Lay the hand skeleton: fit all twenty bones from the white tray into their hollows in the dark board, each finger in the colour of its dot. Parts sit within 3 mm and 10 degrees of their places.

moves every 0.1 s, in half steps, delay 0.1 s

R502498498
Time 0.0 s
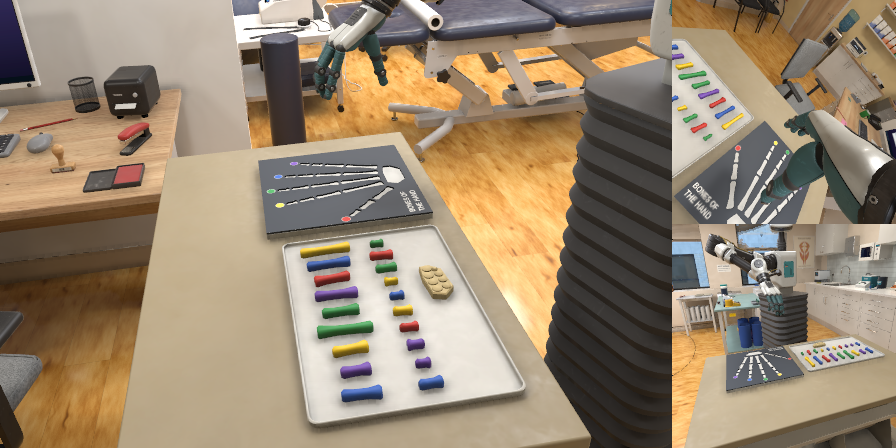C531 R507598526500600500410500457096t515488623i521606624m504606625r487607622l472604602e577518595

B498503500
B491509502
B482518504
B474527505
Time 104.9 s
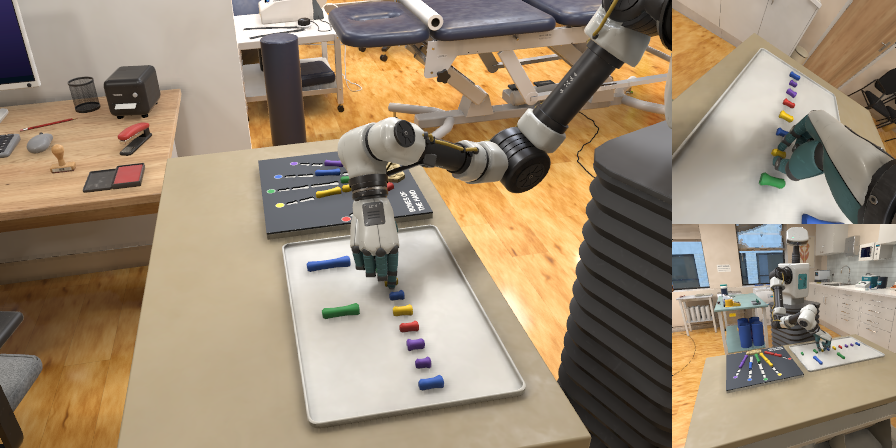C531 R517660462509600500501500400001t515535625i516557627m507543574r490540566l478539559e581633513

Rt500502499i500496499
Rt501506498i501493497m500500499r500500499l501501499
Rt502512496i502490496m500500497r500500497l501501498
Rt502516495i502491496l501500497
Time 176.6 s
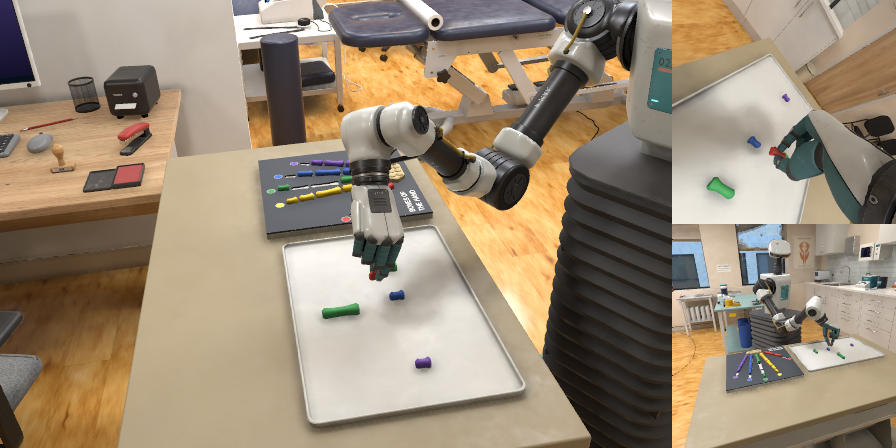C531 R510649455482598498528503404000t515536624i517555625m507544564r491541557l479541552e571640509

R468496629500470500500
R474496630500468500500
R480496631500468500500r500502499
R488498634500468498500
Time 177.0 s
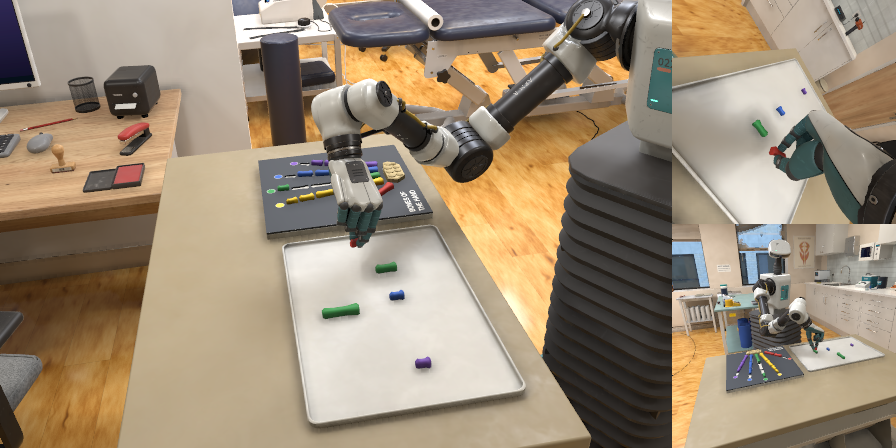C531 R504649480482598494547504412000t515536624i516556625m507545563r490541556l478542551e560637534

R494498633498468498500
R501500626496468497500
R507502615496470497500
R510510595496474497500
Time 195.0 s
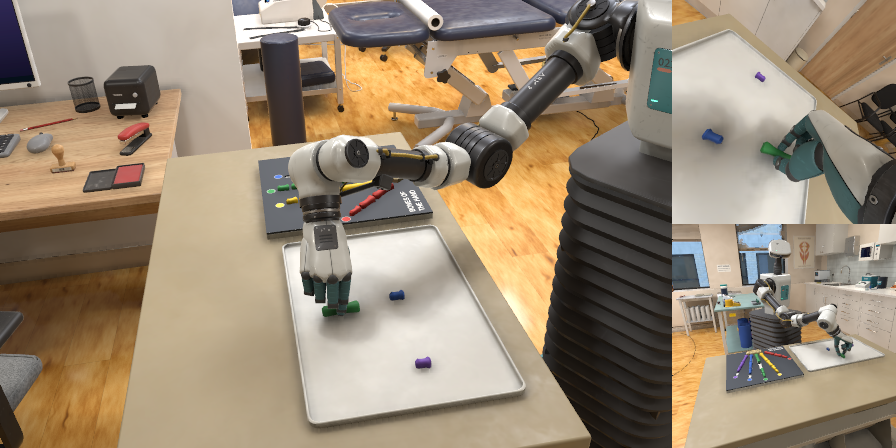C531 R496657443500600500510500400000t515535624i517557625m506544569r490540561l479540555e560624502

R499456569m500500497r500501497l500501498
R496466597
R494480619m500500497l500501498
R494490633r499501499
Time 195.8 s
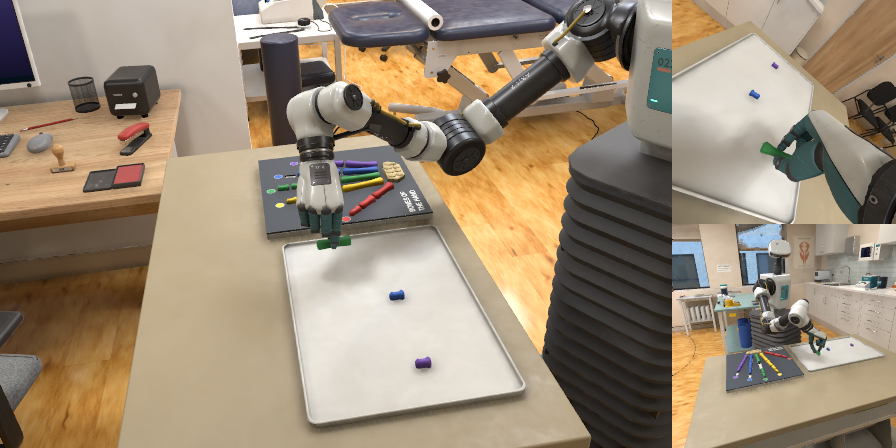C531 R493649481499600500510500400000t515535624i517557625m507544564r490542557l478541551e555631534

R493496637
R493496639
R493496637
R493496637
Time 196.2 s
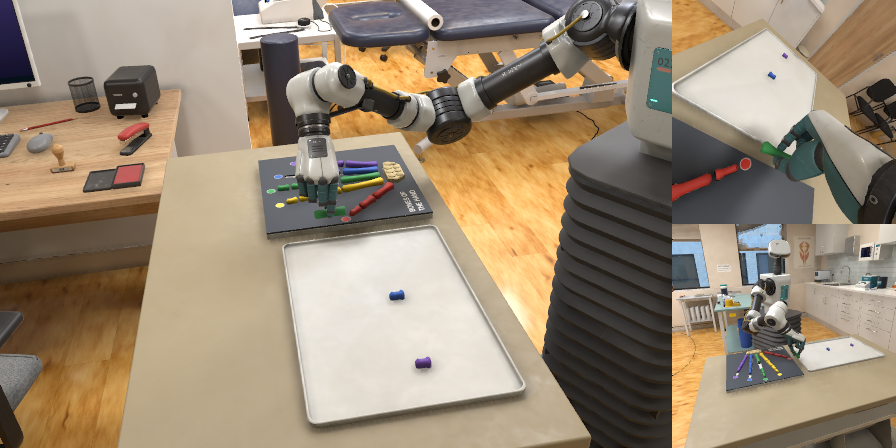C531 R491649507499600500510501400001t516535624i517557625m507545562r490542556l478542551e555626562

R493496637
R494498633
R494500621500498500500
R495506601
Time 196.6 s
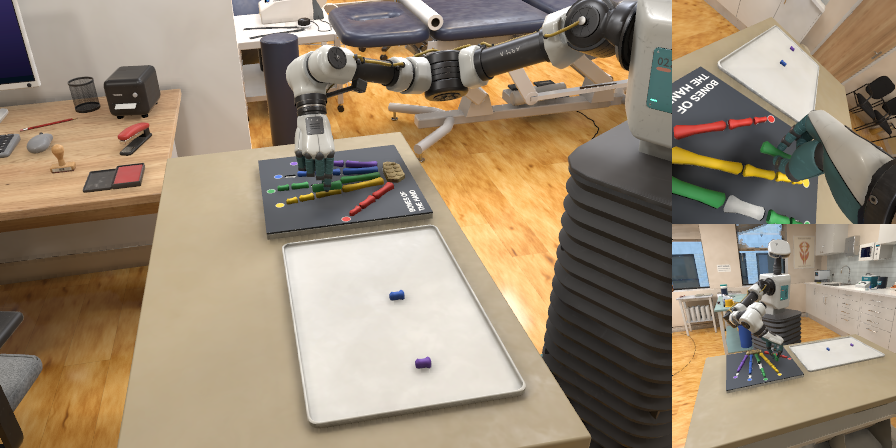C531 R489649533500600500510500400001t516535624i517557625m507545562r490542556l478542551e558612584

R498514575
R500520547
R503522521
R503516505
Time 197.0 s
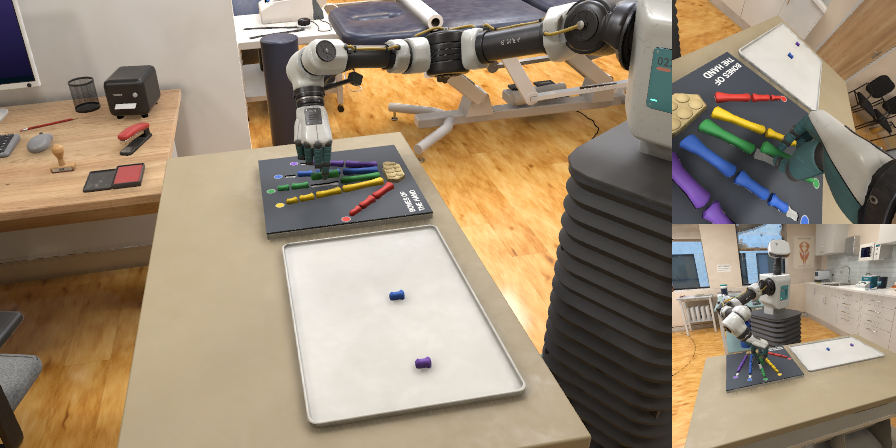C531 R488652549500600500511500401001t516535624i517557625m507545562r490542556l478542551e560604591

hold
hold
hold
R504500501500502500500
R502504500
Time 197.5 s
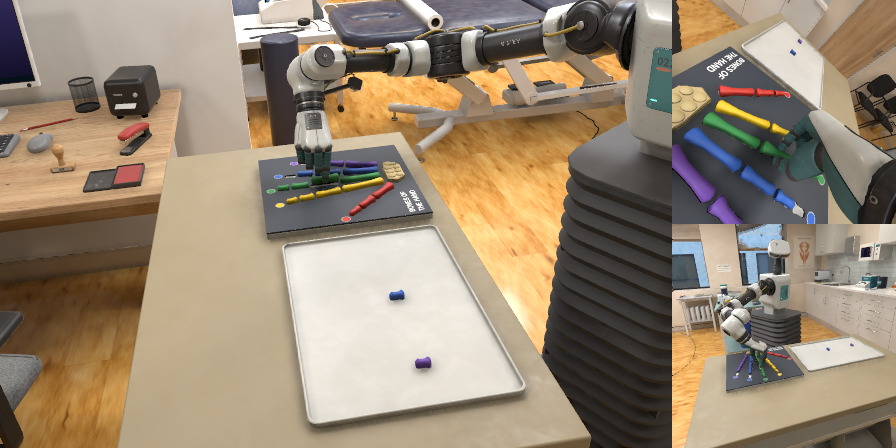C531 R488655550500600500511500401001t516535624i517557625m507545562r490542556l478542551e560605591

R502506500
R502506500
hold
hold
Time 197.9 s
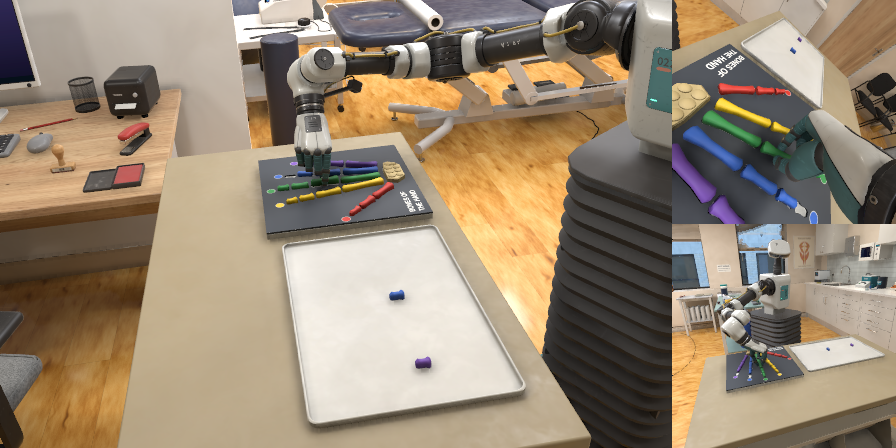C531 R488657550500600500510500400001t516535624i517557625m507545562r490542556l478542551e560607590

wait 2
Rt501508498i500493498r500501500
Rt500503499i500498499
Rt500499500i500501500r500499500
Rt500497500i500503500r500499500
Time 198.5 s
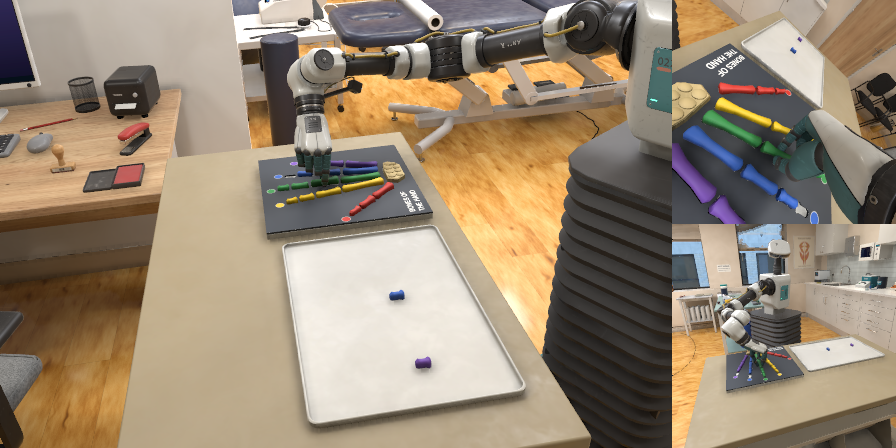C531 R488657550500600500510500400002t515534624i516558625m507545562r490543556l478542551e560607590

Rt500495500i500505500
Rt500494500i499507500m500499505r500499504l500498504
Rt500497500i499508500m500499504l500499503
Ri498507500m500499507r500499507l501498505
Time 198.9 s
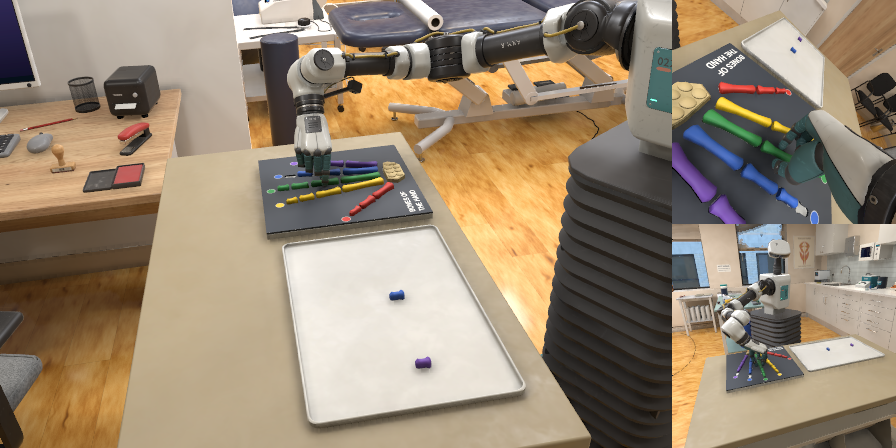C531 R488657550500600500510500400009t515529624i516562625m507544565r491541558l478541553e560607590

R504494499i499505501m500500504l500499503
R504486499t500501500m500500507r499500505l501499505
R505474497t500505499i500496499m500500504r499500502
R509466481500500502500t500509498i501490498m500500499r500500498l501500500
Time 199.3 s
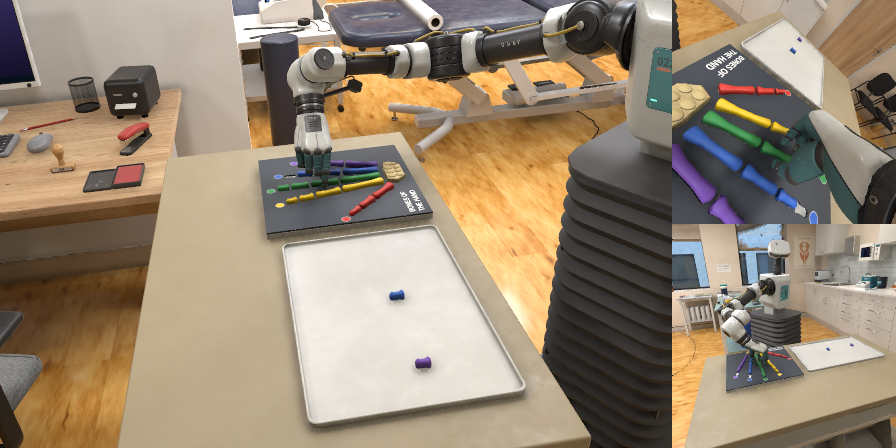C531 R488656550500600500510500400012t515529624i515569626m507543572r490540565l479539558e560606590

R517464460499500504500t501510497i502489497l500500497
R528472428499500506500t500497501i500502501m499500502r500500501l500500501
R537482403499498508500t500491502i499505502m499500502r500500502l500500502
R544490380498498510500t499491502m500500502
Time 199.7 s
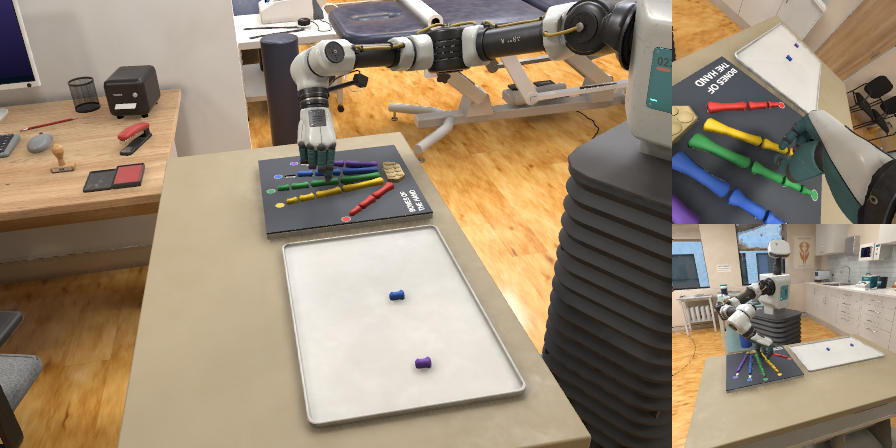C531 R491650540497600500510500400003t516535623i516562624m506543572r490540564l479539558e561603593

R547494366498498510500m500501502r500500501l500500501
R550496358498498510500
R548498360498498510500
R547498362498498510500
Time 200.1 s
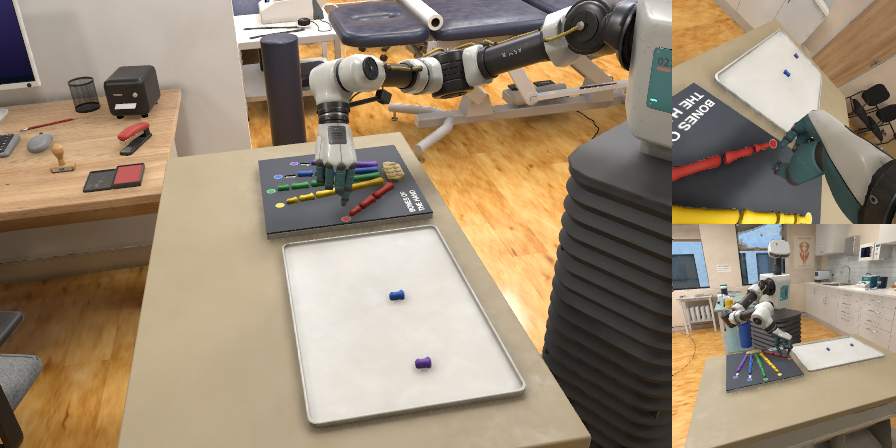C531 R499650515491600500511501401011t515528624i515565626m506544574r490540566l479539559e561615587

R548496358499498508500
R548496360499498506500
R548496358499498506500
R547498362499498506500
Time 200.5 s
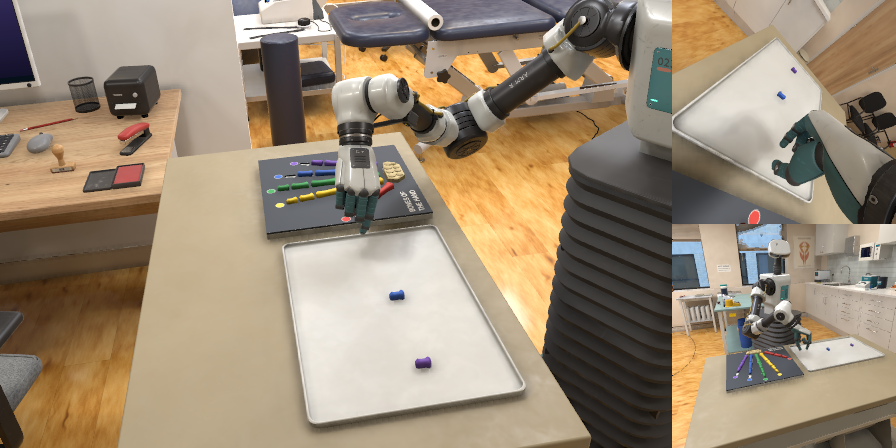C531 R508650488486599498513500401011t515528624i515565626m506544575r490540566l479539559e563637560

R549498362499500506500
R546502370499500504500
R542506385
R533516410
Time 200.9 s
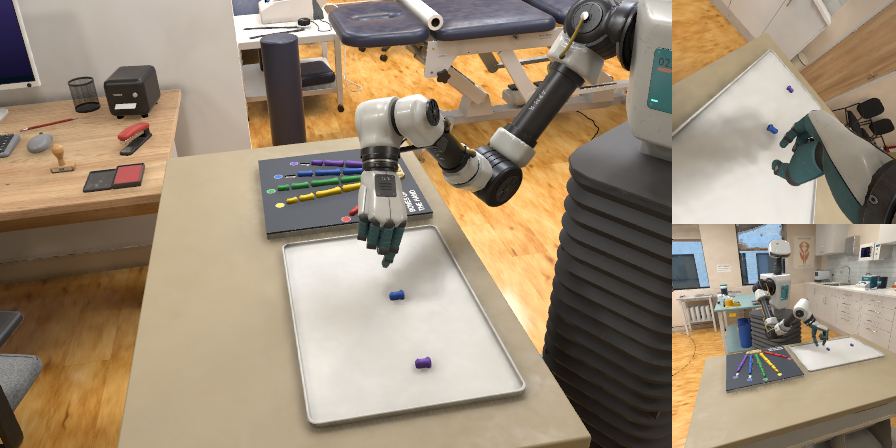C531 R516650463484599498513500401011t515528624i515565626m506544575r490540566l479539559e572646524

R522524439
R512528467500500502500
R506526487
R502522498
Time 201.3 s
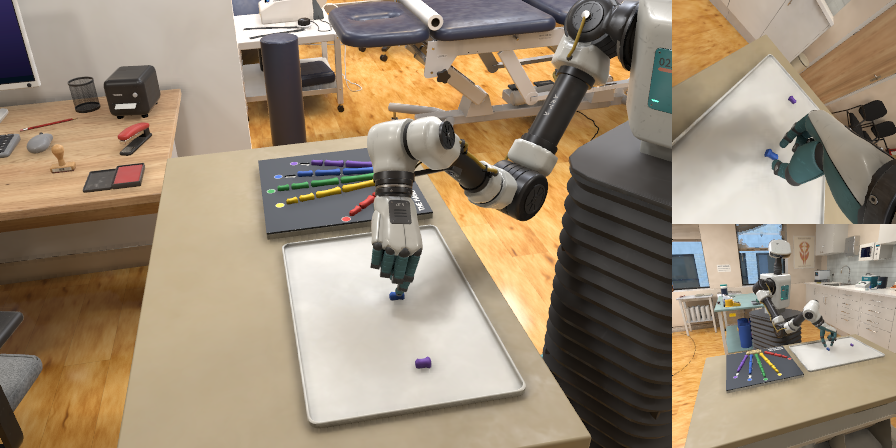C531 R519655452483599498513500401011t515528624i515565626m506544575r490540566l479539559e580647509

R502518500
hold
hold
hold
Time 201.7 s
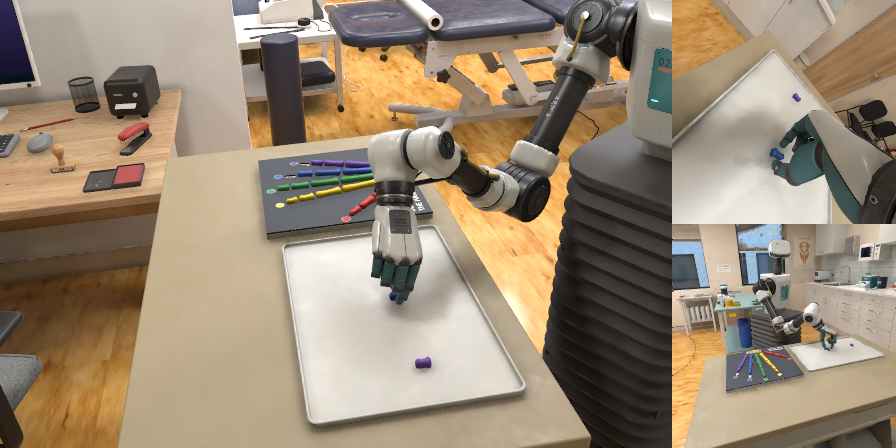C531 R519659452483599498513500401011t515528624i515565626m506544575r490540566l479539559e582648510

R502500500t500505500i500494500
R502504500502500502500
Rt500505500i500494500
Rt500504500i501494500
Rt500504500i501494500
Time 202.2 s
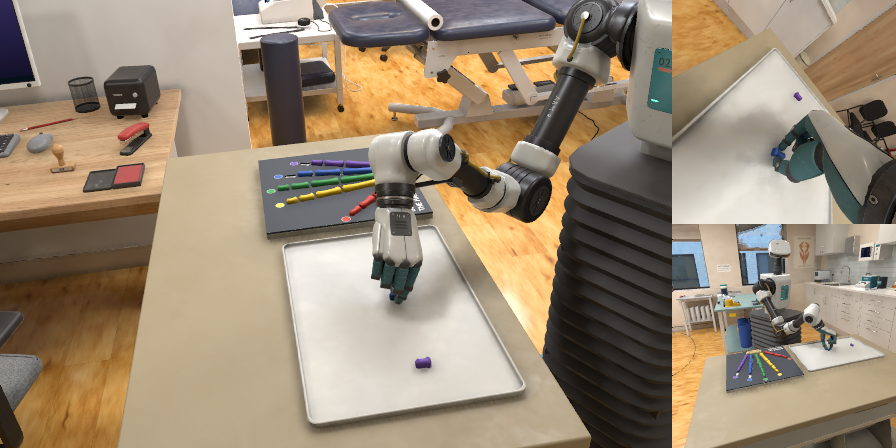C531 R519660452482598498513501401003t515533624i516559626m506544575r490540566l479539559e582648510

R502498500t500504500i501493499
Rt500501500i500496499
Rt501506498i501493497m500500498r500500499l500500499
Rt501510496i502490496m500500497r500500497l501500497
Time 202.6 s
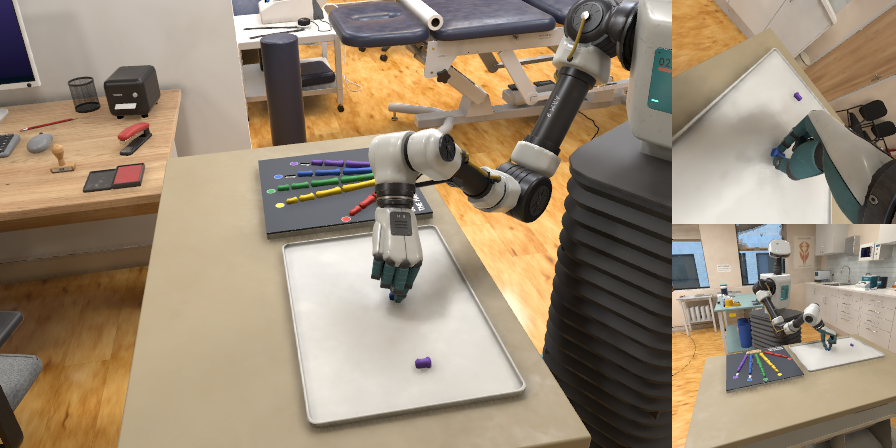C531 R519660452482598498513501401000t515534625i516556626m506544575r490540566l479539559e582648510

R502494500t501512496i502489496m500500497
R502484500i502489496m500500497r500500497l501501497
R501470504500502500500m500500497r500500497
R496456513m500500497l500500498
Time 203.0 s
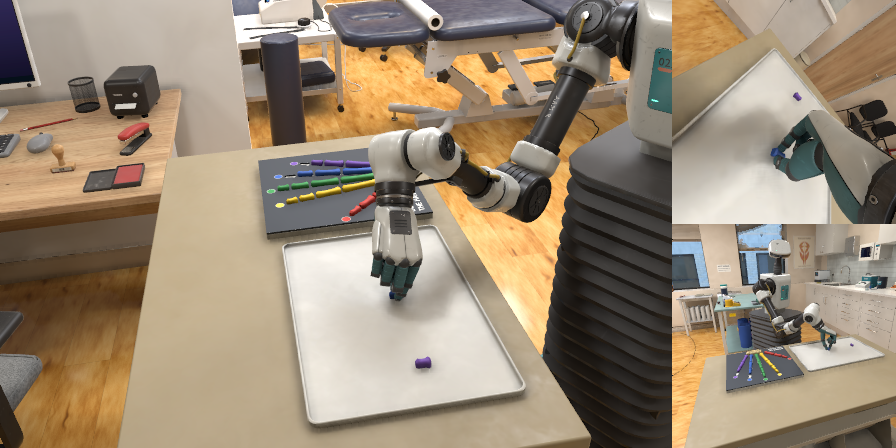C531 R519658452482598498513501401000t515535624i516555626m506544571r490540562l479540556e582648510

R486452534500504500500m500500497r500500497l500500498
R473454562500506500500
R463466589500508500500t502511497m500500497r500501497l500501498
R453480610500508500500
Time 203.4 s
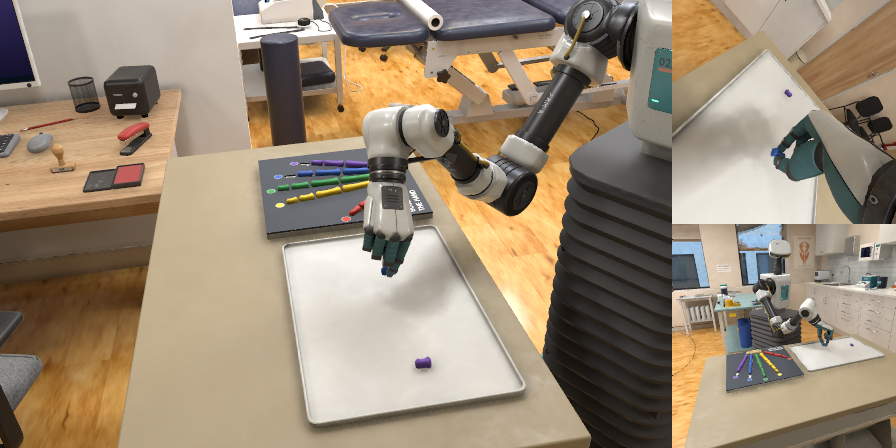C531 R515650460482598499510501400000t515536624i516555626m506544567r490540559l479540553e576647514

R448492619500508500500m500500497l500501498
R445496625500510500500m500500497r499501499
R445496625500510500500
R447496625500508500500
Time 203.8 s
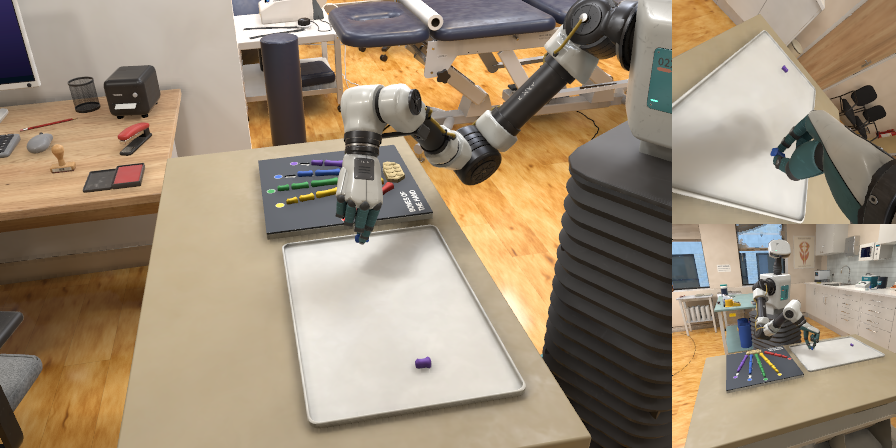C531 R505649483482598500504501400000t515536624i517555626m506544564r490541557l478541551e566643542

R447494625498506500500m500501499r500501499
R445496625498506500500
R444496627500508500500
R445496625
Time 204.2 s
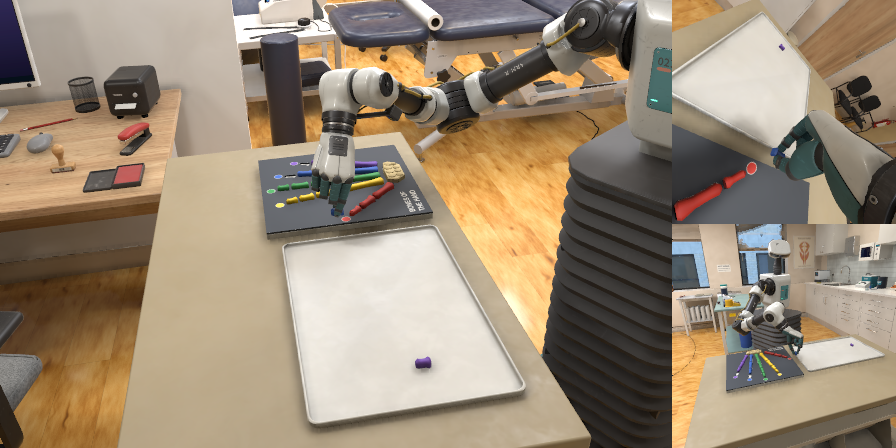C531 R494649507482598500499500400000t515536624i517555626m506545562r490542556l478541551e561628573

R445494625500506500500
R442494626500506502500
R444496627
R444496627500504500500
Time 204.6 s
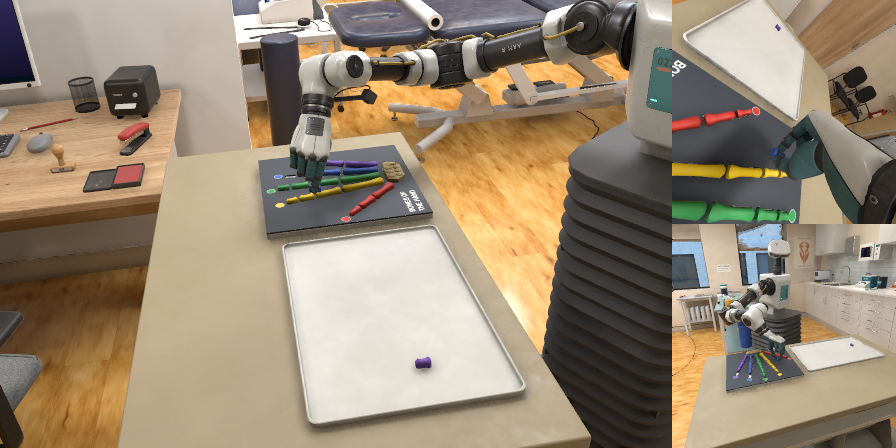C531 R483649531482598501495500400000t515536624i517555626m506545562r490542556l478541551e561610589

R448496619500504500500
R453500610
R462508591
R475516567
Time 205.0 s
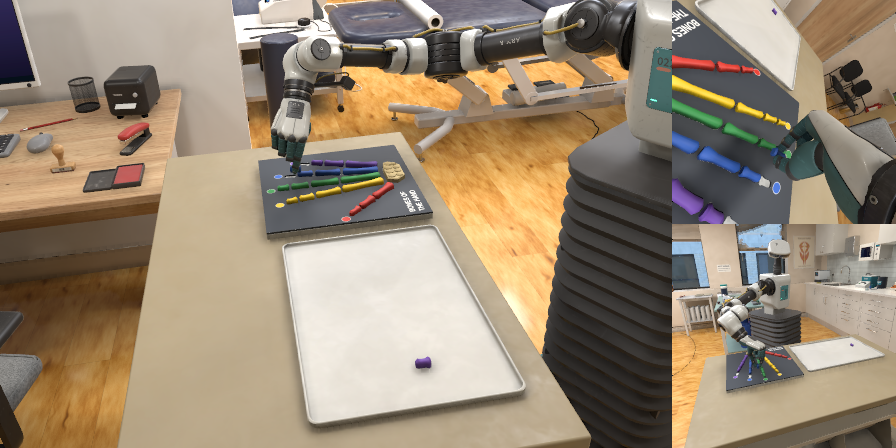C531 R472649554482598501493500400000t515536624i517555626m506545562r490542556l478541551e559605590

R485522540
R497522518
R503516505
hold
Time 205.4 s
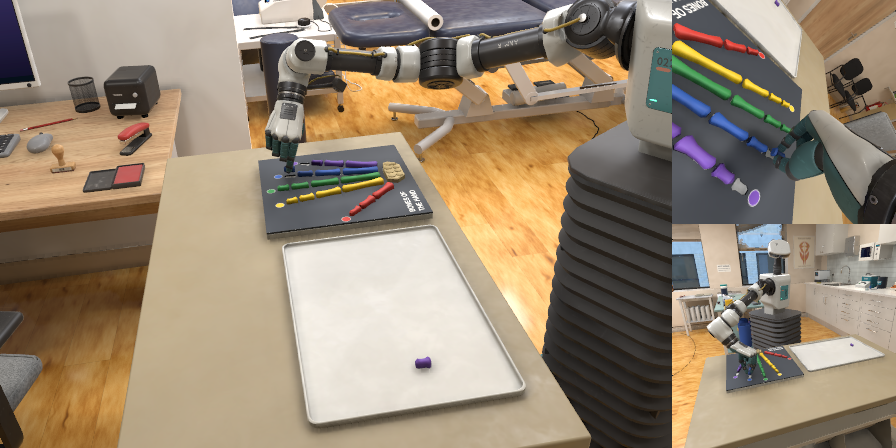C531 R469654561482598501494500400000t515536624i517555626m506545562r490542556l478541551e555607584

hold
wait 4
R507496497
hold
hold
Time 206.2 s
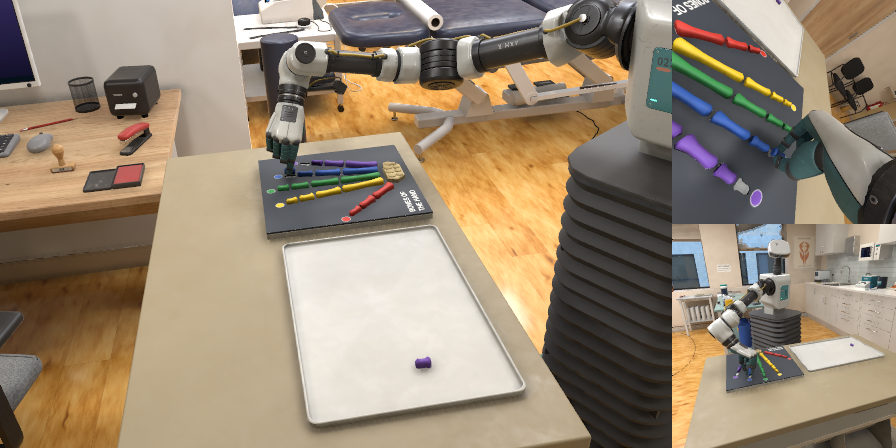C531 R469655561482598501493500400000t515536624i517555626m506545562r490542556l478541551e556608584

hold
R504498501500502500500
R504502501
R504506501
R504504499t502512496r500501499l500501500
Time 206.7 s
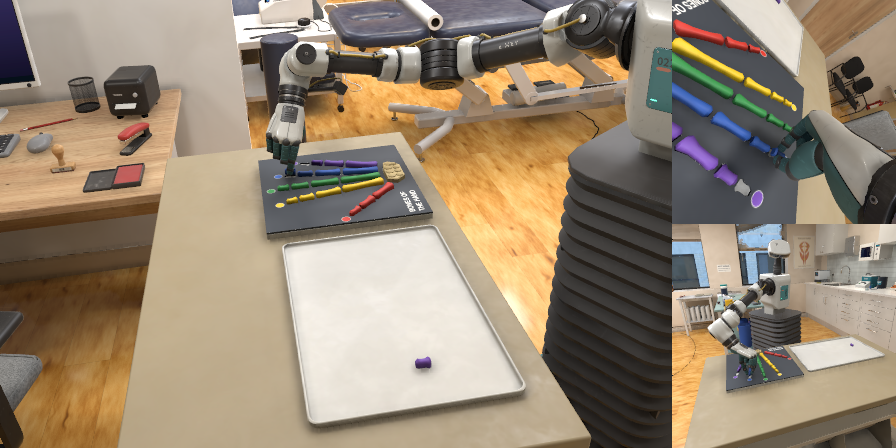C531 R469655561482598502493500400000t515536624i517555626m506545562r490542556l478541551e556608584

hold
hold
hold
Rt501506498i501495498
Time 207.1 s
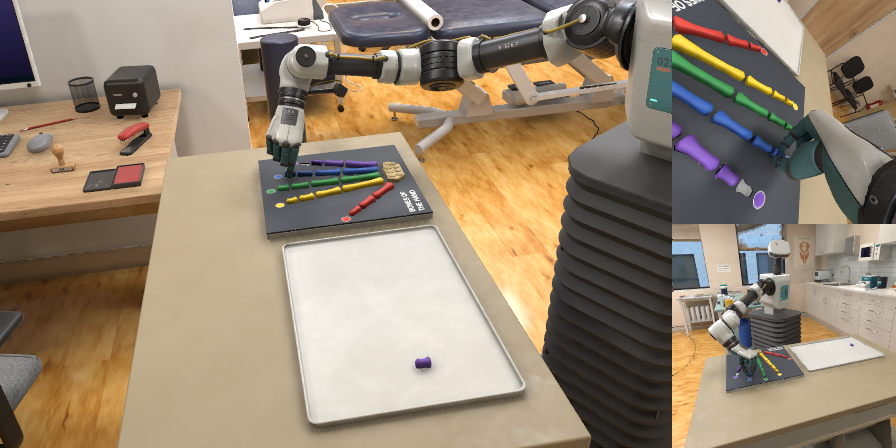C531 R469656561482598502493500400000t516536624i516555626m506545562r490543556l478542551e556609584

Rt499500500i500499500
Rt500498500i500502500
Rt500496500i499504500
Rt500492500i499510500m500500502r500499502l500499501
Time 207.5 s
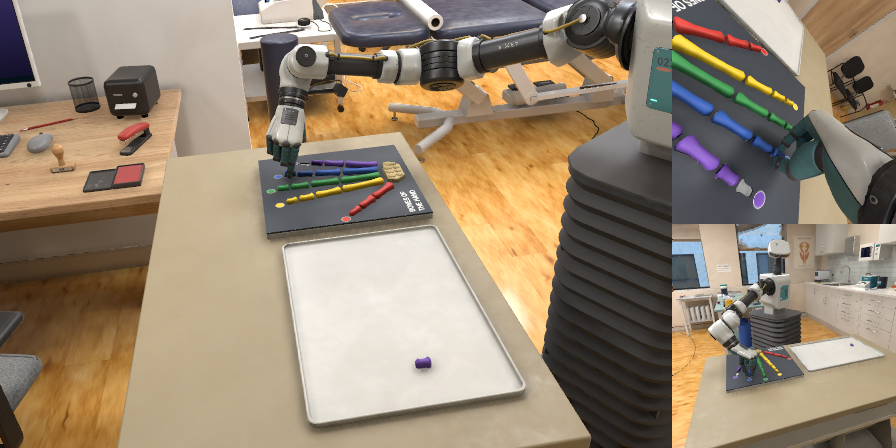C531 R469656561482598502493500400002t515533624i516556626m506545562r490543556l478542551e556609584

Ri499510500m500497504r500496504l501498505
Rt500497500m500498508r500499505l500499503
Rm500499504r500499503l501499505
R504490499t500501500i499500500m500500503r500501504l500500503
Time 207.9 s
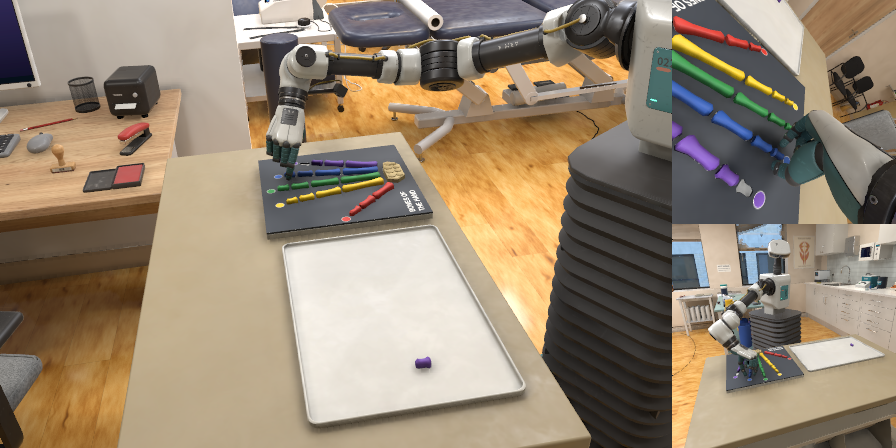C531 R469656561482598502493500400013t515527624i515567626m506543568r490541560l478541555e556609584

R504480499t500501500i500498500m500500502r500501504l500500502
R508468489i500498500r500501503l500500502
R513464472500500500500m500500502r500500502
R522468443500500498500m500500502
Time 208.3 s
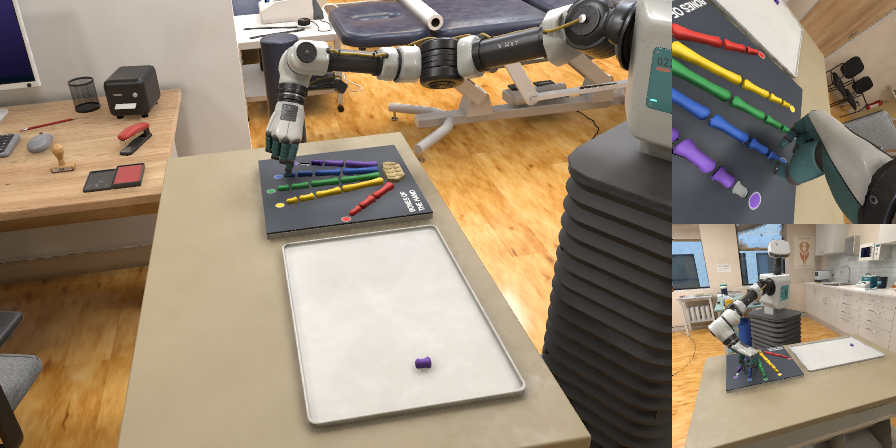C531 R469653560482598502493501400011t515528624i515566626m506543571r490542564l478540558e556608584

R531476414499498494500m500500502r500499501l501499501
R537486387499498492500m500500502r500499501
R542492371497496491500m500501502
R543496363499496494500
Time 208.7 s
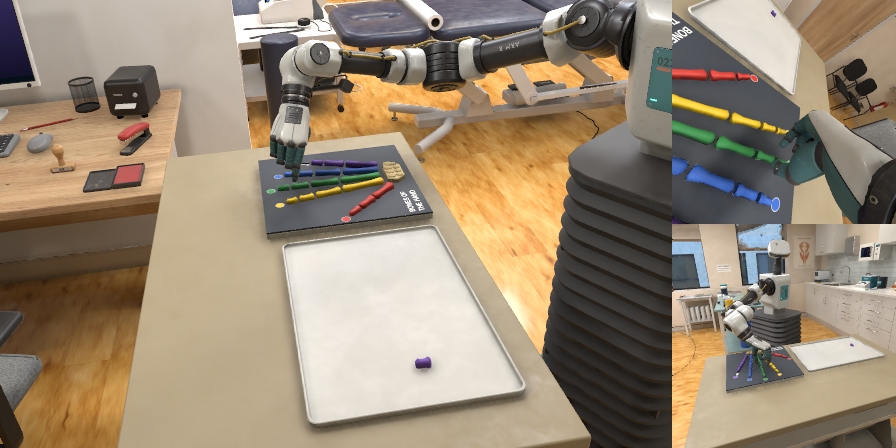C531 R475650543486599502493501400011t515528624i515565626m506543573r490540566l479539559e557610585

R546494362499496494500
R546494358499496494500
R548496360499496494500
R547496362499496494500
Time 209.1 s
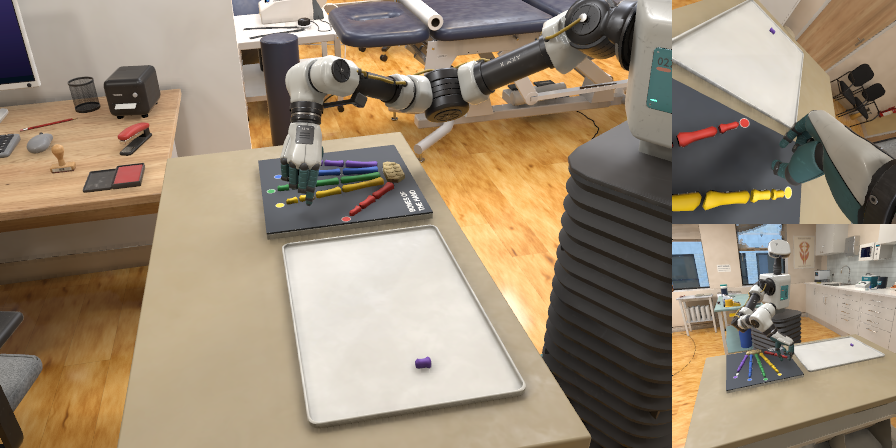C531 R483649516491600501496500400011t515528624i515565626m506544574r490540566l479539559e556621572

R550496360499496494500
R550496360499496496500
R552498361501496496500
R551498365501496496500
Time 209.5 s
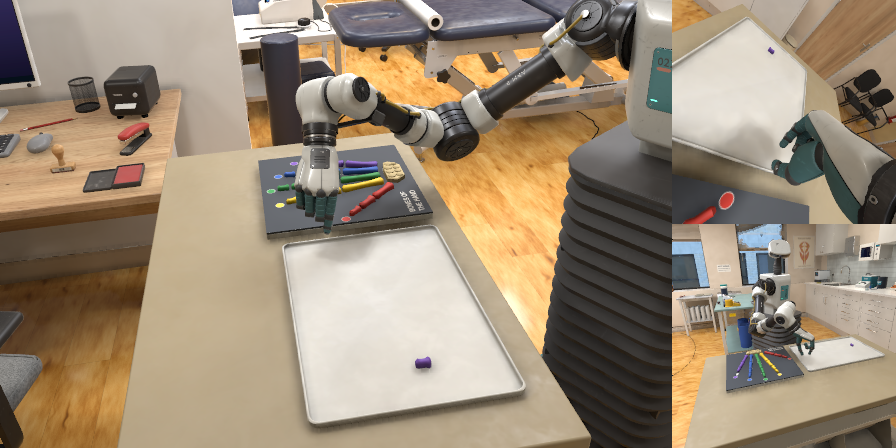C531 R492650489494600500499500400011t515528624i515565626m506544574r490540566l479539559e556632549

R554496361501496496500
R555496365501496496500
R557496364500496498500
R557496366500496498500
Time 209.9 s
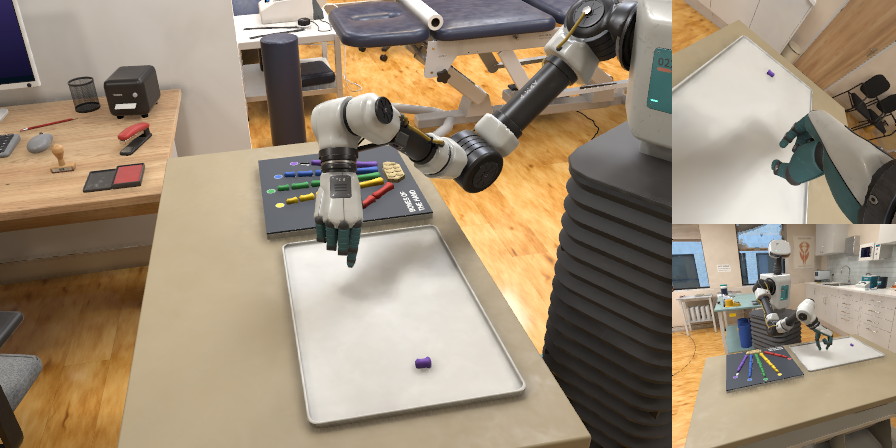C531 R502650463498600500501500400011t515528624i515565626m506544574r490540566l479539559e562637522

R559498364500496498500
R561498366500496498500
R565498365498496500500
R564500375498496500500
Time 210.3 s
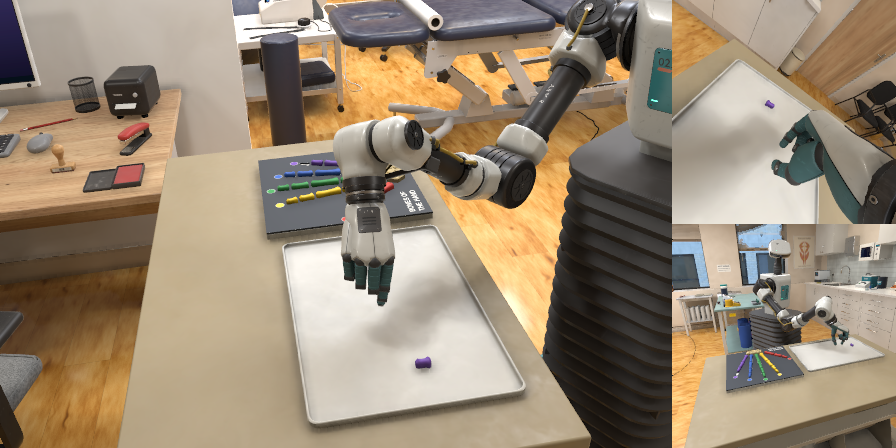C531 R513650437499600501504501400011t515528624i515565626m506544574r490540566l479539559e571634499

R560502384500496500500
R551510403
R541520428500498500500
R525530458
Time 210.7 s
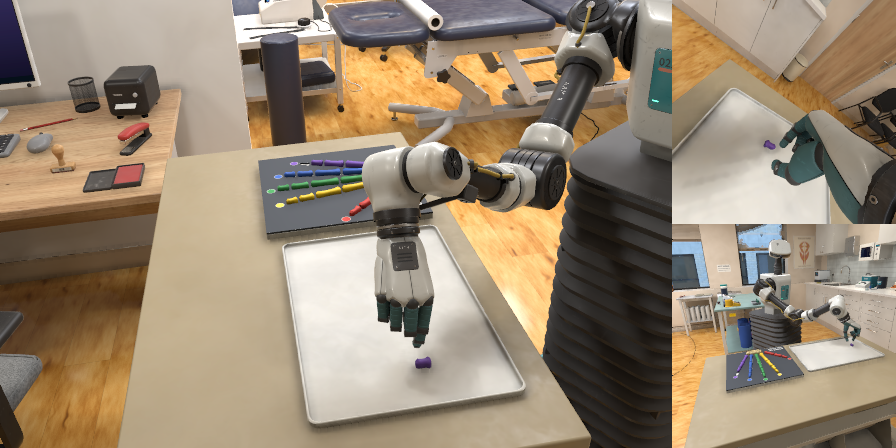C531 R524651416500600501506501400011t515528624i515565626m506544574r490540566l479539559e579627484

R513528482
R505524497
R502520500
R502514500
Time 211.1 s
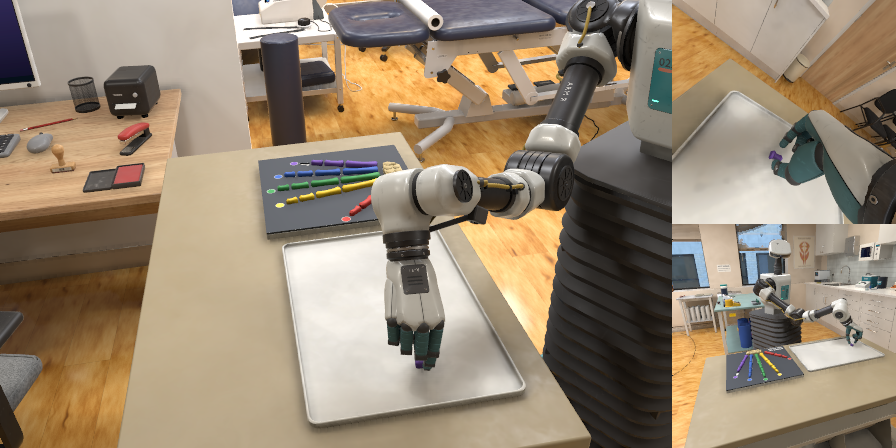C531 R526657412500600501507501400011t515528624i515565626m506544574r490540566l479539559e582627482

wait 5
R502498500
hold
hold
R502496500
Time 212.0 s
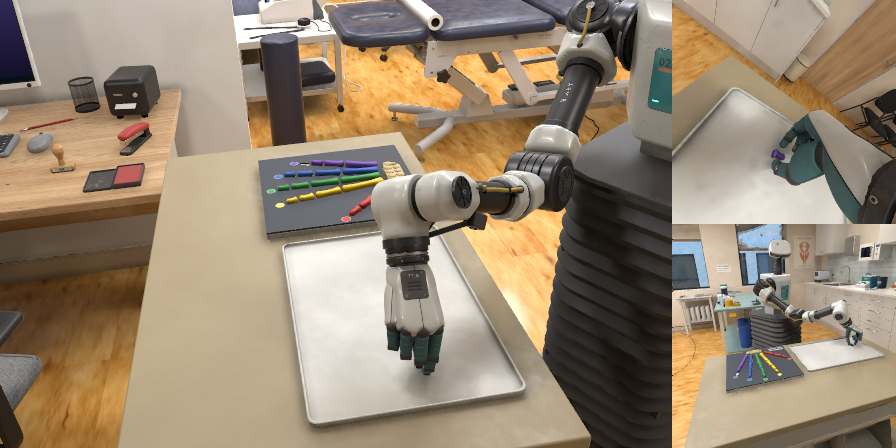C531 R526659412500600500507500400011t515528624i515565626m506544574r490540566l479539559e582628483

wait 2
R500500500t500505500i500494500
R498502500
R498502500500502502500t500505500i501494500
R500500500t500504500i501494500
Rt500504500i501494500
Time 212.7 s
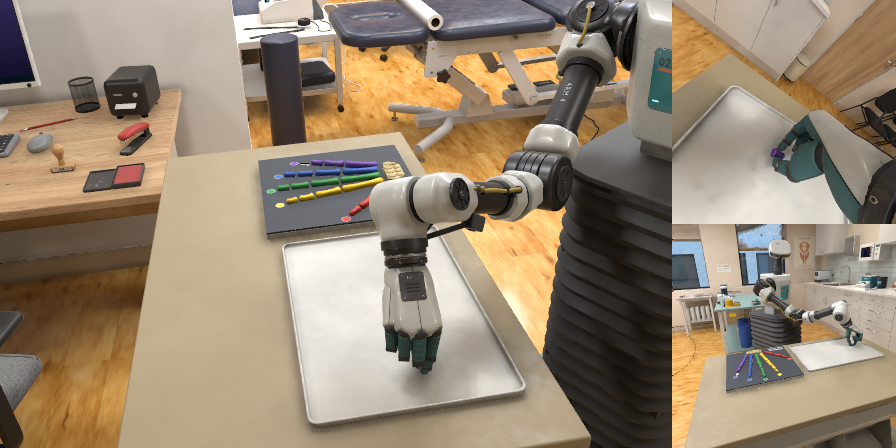C531 R525659412500600500506500400004t515533624i516560626m506544574r490540566l479539559e582628483

Rt500505500i501493500
Rt500502499i500496498
Rt500506498i501492497m500500499r500500499l500500499
Rt501511496i502489495m500500497r500500497l500500497
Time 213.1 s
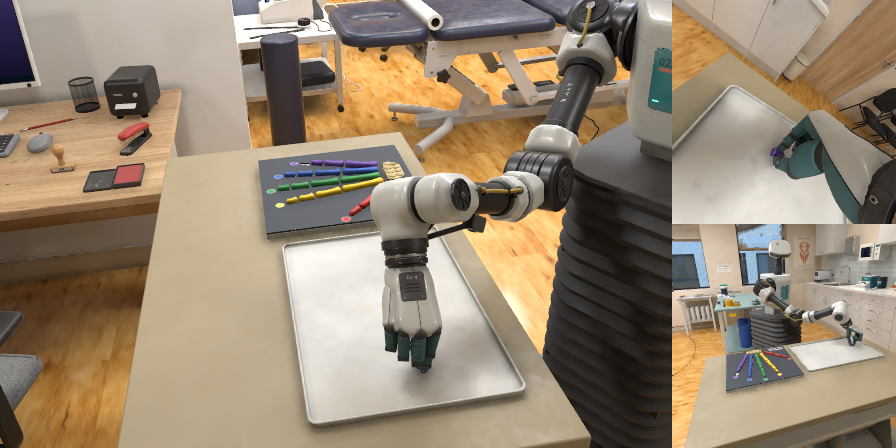C531 R525660412499600500506500400000t515535625i516556626m506544574r490540566l479539559e582628483

Rt501513496i502489496l501500497
R504496501i502488496m500500497r500500497
R504488501m500500497r500500497l501501498
R502478502m500500497l500500498
